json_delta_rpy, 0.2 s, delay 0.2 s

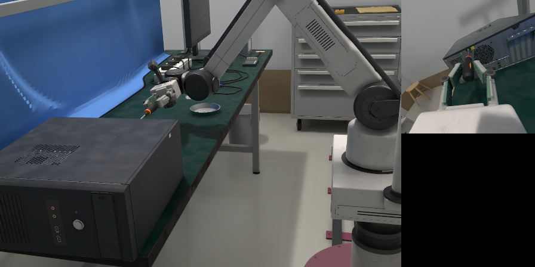R 659 127 150, -5 100 0, 96 5 -28, 27. Camera 163 1339 563, 26 -89 -37, -96 -26 -6

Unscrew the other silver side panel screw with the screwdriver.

{"arm": {"position": {"x": -0.5, "y": -0.8, "z": -1.4}, "grip": 0.00}}
